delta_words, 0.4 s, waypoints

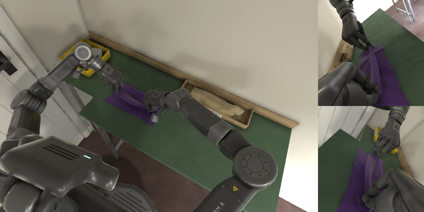R -10 718 425, -6 100 6, -74 -9 67, 0, tips 14 43 125, 24 46 124, 7 56 128, -10 43 56, -22 42 51. L -176 720 526, 10 99 -3, -94 10 34, 0, tips 15 -39 125, 24 -51 126, 6 -52 125, -10 -43 56, -22 -42 51. Base. Camera 775, 3 85 52, 100 -4 0

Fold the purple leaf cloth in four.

R left 12 down 17 near 23 tipnear 2 ccw 1 tipright 2t503517493i498495498m499486493r500500500l500500500 L left 14 down 17 near 20 tipaway 1 cw 3 tipleft 3t502481493i497511496m499508496r499500500l501501500 B500501500
